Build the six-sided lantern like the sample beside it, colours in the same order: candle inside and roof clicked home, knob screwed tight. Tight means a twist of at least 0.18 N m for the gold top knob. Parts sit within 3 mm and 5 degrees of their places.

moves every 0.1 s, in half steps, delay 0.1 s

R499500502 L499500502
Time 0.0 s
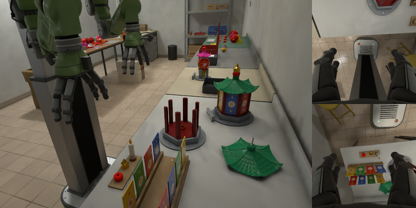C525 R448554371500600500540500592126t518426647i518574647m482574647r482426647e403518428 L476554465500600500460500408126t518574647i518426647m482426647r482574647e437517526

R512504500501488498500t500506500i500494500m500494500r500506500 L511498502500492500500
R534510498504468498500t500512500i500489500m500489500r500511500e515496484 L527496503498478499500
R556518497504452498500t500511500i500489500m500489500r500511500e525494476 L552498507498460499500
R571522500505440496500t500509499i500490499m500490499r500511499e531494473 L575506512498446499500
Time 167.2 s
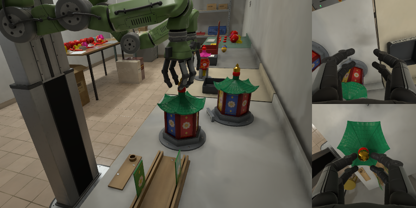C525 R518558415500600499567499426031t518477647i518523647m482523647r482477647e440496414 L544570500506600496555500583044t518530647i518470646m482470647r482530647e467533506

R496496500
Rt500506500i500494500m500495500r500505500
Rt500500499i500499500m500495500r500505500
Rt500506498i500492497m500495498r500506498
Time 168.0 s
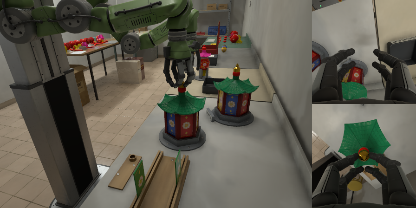C525 R517558417500600499530499405021t518482647i518518646m482507642r482494642e440500415 L544570500506600496556500583044t518530647i518470646m482470647r482530647e467534506

R495496516501608498500
R498498515501608498500
R500498514500608500500
R505498515500608500500
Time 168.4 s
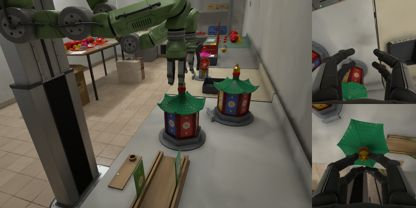C525 R517558420500600500462500408020t519482647i518518647m482507642r482494642e440504416 L544570500506600496555500583044t518530647i518470646m482470647r482530647e467533506

R509498513500610500500
R511498509500610500500e517504503
R512498507500608500500
R511498505500608500500
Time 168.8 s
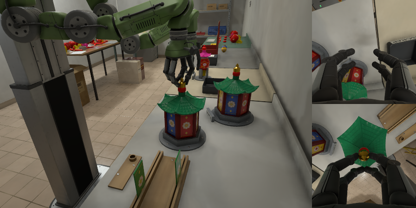C525 R520558423499600500404499474020t519482647i518518647m482507642r482494642e443506417 L544570500506600496555500583044t518530647i518470646m482470647r482530647e467533506

R513498501500608500500
R514498497498608499500
R513498494498608499500
R511498490500608500500
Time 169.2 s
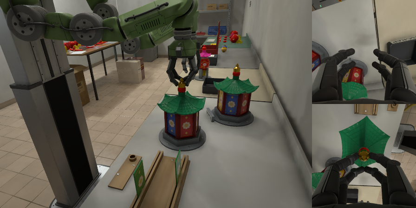C525 R523558423500600500409500542020t519482647i518518647m482507642r482494642e447509417 L544570500506600496555500583044t518530647i518470646m482470647r482530647e467533506

R510496488500610500500
R507498485500610500500
R503498483500608500500
R501498484500608500500
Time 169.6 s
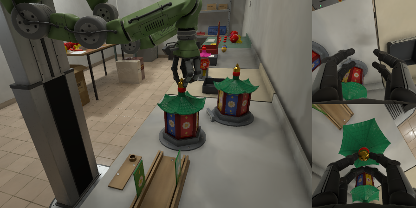C525 R525558419500600501477499597020t519482647i518518647m482507642r482494642e449511416 L544570500506600496555500583044t518530647i518470646m482470647r482530647e467533506

R496498483498608499500
R495498482498608499500
R492498483500610500500
R488498485500610500500
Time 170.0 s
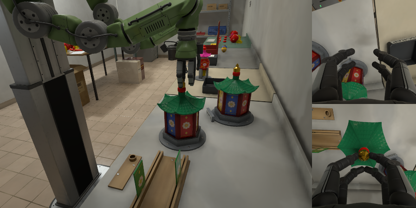C525 R525558416500600500546500589020t519482647i518518647m482507642r482494642e450514415 L544570500506600496555500583044t518530647i518470646m482470647r482530647e467533506

R485498486500608500500
R483498489500608500500
R483498494500608500500
R481498497500608500500i501482493
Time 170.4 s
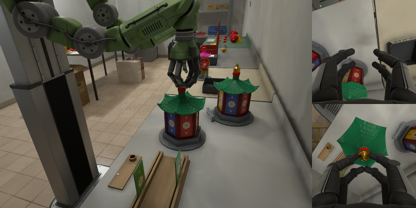C525 R522558414500600500598500518020t519482647i518518647m482507642r482494642e448518414 L544570500506600496555500583044t518530647i518470646m482470647r482530647e467533506

R479498499500608500500i501482493
R480498502500608500500i501482493
R482498505500608500500i502481493
R485498509500608500500i502481493
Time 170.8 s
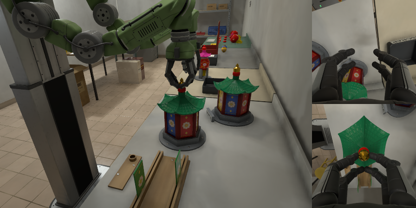C525 R518558415500600499581499442020t519482647i518518647m482507642r482494642e446522414 L544570500506600496555500583044t518530647i518470646m482470647r482530647e467533506

R486498510500600500500i502482493
R491498506500564500500i502482493
R494498501i502482493
Ri502482493
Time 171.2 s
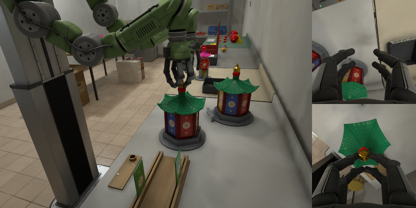C525 R517558416500600499553499415020t519482647i518518647m482507642r482494642e445524415 L544570500506600496555500583044t518530647i518470646m482470647r482530647e467533506

Ri502482493
Rt500510497i501486495m500497499r500503499
Rt500503499i501495499m500499500r500501500
Rt500499500i500501500m500501500r500499500
Rt500499500i500501500m500501500r500499500
R497498501500502500500t500498500i500502500m500502500r500498500
Rt500498500i500502500m500502500r500497500
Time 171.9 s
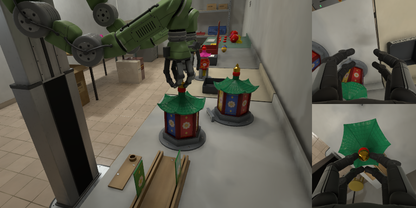C525 R517558416500600499553499415025t518480647i518520647m482508643r482493643e445524415 L544570500506600496555500583044t518530647i518470646m482470647r482530647e467533506

R497498498500494500500t500496500i500504500m500507501r500492501
R500498493501462498500t500498500m500510503r500489503
R504498490501428498500i500502499m500510503r500489503
R506498490500410500500m500508503r500492503
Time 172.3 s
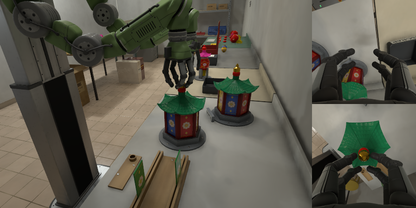C525 R518558415500600500574499433031t518477647i518524647m482517645r482483645e445523414 L544570500506600496555500583044t518530647i518470646m482470647r482530647e467533506

R510498492500408500500r500495502
R511498493500408500500m500503501r500497501e509478496 Le503500499
R512498496500408500500m500502500r500498500
R510498499500406500500
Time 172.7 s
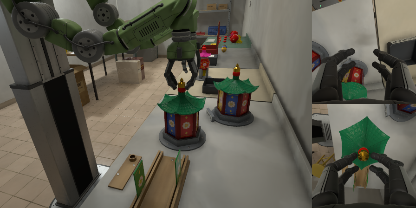C525 R521558414500600500600500495031t518477647i518524646m482522647r482478647e447519414 L544570500506600496555500583044t518530647i518470646m482470647r482530647e467534506

R509498501500414500500r500499500
R504498500500446500500m500501500
hold
hold
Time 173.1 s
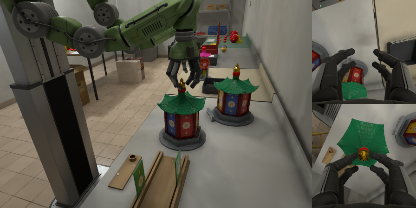C525 R523558414500600500593500536031t518477647i518524646m482523646r482477646e448517414 L544570500506600496555500583044t518530647i518470646m482470647r482530647e467534506

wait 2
R496500500t500506499i500496500m500496500r500505500
hold
R497500501t500506499i500496500m500496500
Rt500499500i500496500m500495500r500505500
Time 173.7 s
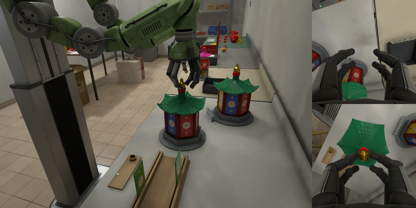C525 R523559414500600500593500536024t518481646i518520646m482520646r482481646e448517414 L544570500506600496555500583044t518530647i518470646m482470647r482530647e467534506

Rt500499500i500496500r500505500
Ri500501500m500496500r500505500
Rm500495500r500505500
Rr500505500
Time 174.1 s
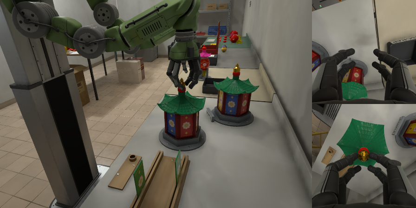C525 R523559414500600500593500536025t518480647i518520646m482515646r482487647e448517414 L544570500506600496555500583044t518530647i518470646m482470647r482530647e467534506

Rm500495500r500505500
Rm500495500r500505500
Rm500495500r500505500
Rm500495500r500505500
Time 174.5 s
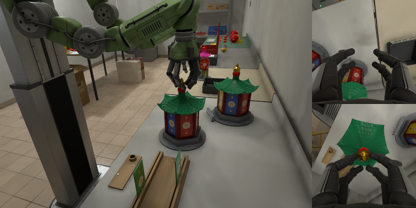C525 R523559414500600500593500536026t518480647i518521646m482510647r482492647e448517414 L544570500506600496555500583044t518530647i518470646m482470647r482530647e467534506

Rm500495500
Rt500507498i500490497m500490496r500510495
Rt500522490i500470486m500472482r500529481
Rt500534481i500455471m500458465r500542464
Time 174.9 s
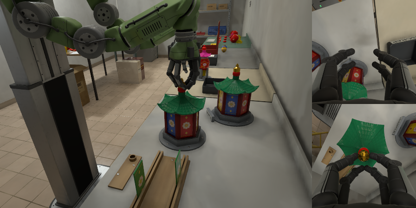C525 R523559414500600500593500536019t518483646i518517645m482505645r482496645e448517414 L544570500506600496555500583044t518530647i518470646m482470647r482530647e467534506

Rt500536478i500453467m500456460r500545459
Rm500456461
Rr500544461
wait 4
R497496498
hold
hold
hold
R491496499501540498500
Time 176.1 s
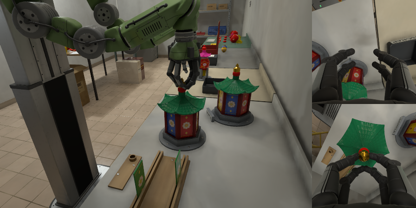C525 R523559414500600500593500536018t518483645i518517645m482505645r482496645e448517414 L544570500506600496555500583044t518530647i518470646m482470647r482530647e467534506

R485496498501582498500
R482496498500600500500
R483496501500600500500
R484496507500600500500
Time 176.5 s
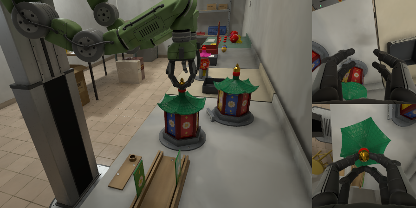C525 R519559414500600499593499462018t518483645i518517645m482505645r482496645e446521414 L544570500506600496555500583044t518530647i518470646m482470647r482530647e467534506

R486496508500594500500
R491496504500560500500
hold
hold
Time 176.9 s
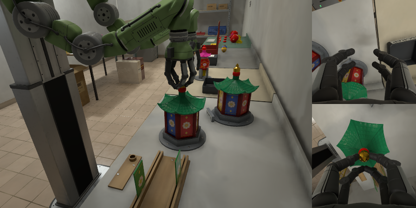C525 R518559415500600499574499433018t517483645i518517645m482505645r482496645e445522415 L544570501506600496555500583044t518530647i518470646m482470647r482530647e467534506

hold
Rt501519492i500473487m500474484r500526484
Rt500501500i500499500m500499500r500501500
R496498500t500499500i500501500m500501500r500499500
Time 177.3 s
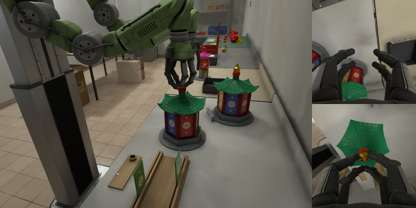C525 R518559415500600499574500433020t517482646i518518646m482506646r482495646e445522414 L544570500506600496555500583044t518530647i518470646m482470647r482530647e467534506

R496498500t500499500i500501500m500501500r500499500
Rt500499499i500501499m500501499r500499499
Rt500498499i500502499m500501499r500498499
Rt501493500i500507500m500510500r500489500
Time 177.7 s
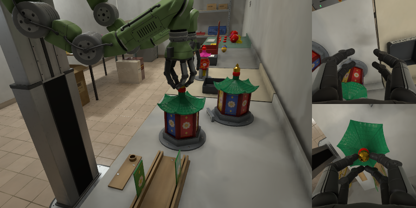C525 R518559415500600499574499432026t517479645i518521645m482508645r482492645e445522414 L544570500506600496555500583044t518530647i518470646m482470647r482530647e467534506

Rt502491501i500507501m500515501r500484501
Rt501495501i500504501
Rt501500501i500500501r500491501
Rt500503500i500498500m500504500
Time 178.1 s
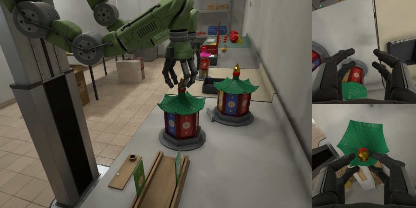C525 R518559415500600499574499432038t518473646i518526646m482522646r482478647e445522414 L544570500506600496555500583044t518530647i518470646m482470647r482530647e467534506

Rt500504500i500498500
R497496498t500498500i500503500m500505500r500495500 Le509512501
R498478499t500496500i500504500m500506500r500494500
R498458499
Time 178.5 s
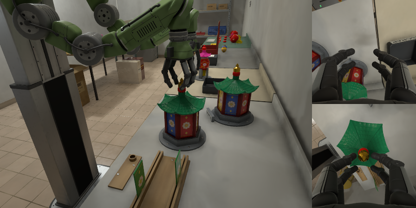C525 R518557415500600499574500432038t518473647i518527646m482526646r482474647e446522414 L543571500506600496555500583044t518530647i518470646m482470647r482530647e467536506

R497444498
R491448492
R484458469
R478470446
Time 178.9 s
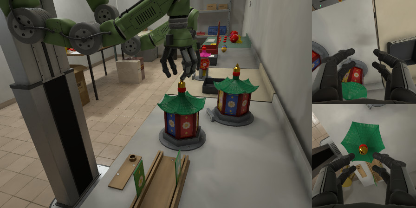C525 R517546411500600499574499432042t518471646i518529646m482529646r482471647e445512413 L544570501506600496555500583044t518530647i518470646m482470647r482530647e467535506

R469474419
R464474404e471462463 Le503500499
R465478409e474462467
R472482428500502500500e481468474 Le500496500
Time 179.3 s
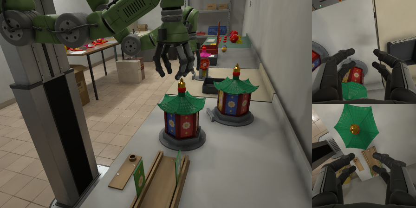C525 R511542394500600500574500432042t518471646i518529646m482529646r482471647e439506406 L544570500506600496555500583044t518530647i518470646m482470647r482530647e468535506

R480490452
R488500474
R493500489
R496500495
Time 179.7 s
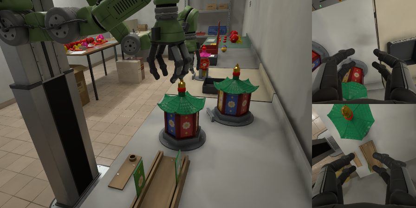C525 R508541387500600500573500432042t518471646i518529646m482529646r482471647e437504404 L544570500506600496555500583044t518530647i518470646m482470647r482530647e467535506

hold
hold
hold
hold
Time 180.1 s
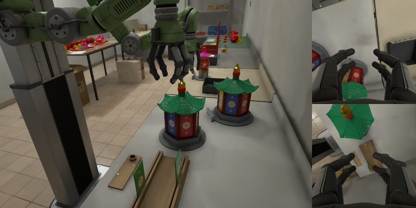C525 R508541387500600500573500432042t518471646i518529646m482529646r482471647e437504404 L544570500506600496555500583044t518530647i518470646m482470647r482530647e467535506

hold
hold
hold
hold
